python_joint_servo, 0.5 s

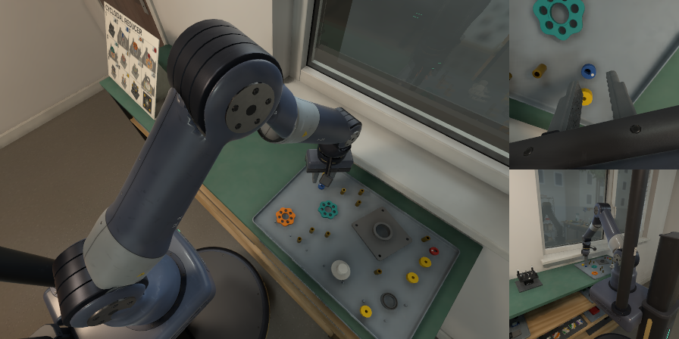R joints 11 55 75 0 50 125, 568 -101 63, 0 0 -100, -69 72 0, 30. Torso joints 557. Base. Camera 219 -229 691, 32 40 -86, 70 -71 -7
arm.servo_j([0.196, 0.957, 1.315, -0.002, 0.874, 2.179])
arm.gripper.move(0.030)
torso.move(0.557)
base.move(0.000, 0.000, 0.000)

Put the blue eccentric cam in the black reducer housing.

arm.servo_j([0.202, 0.989, 1.287, -0.004, 0.866, 2.236])
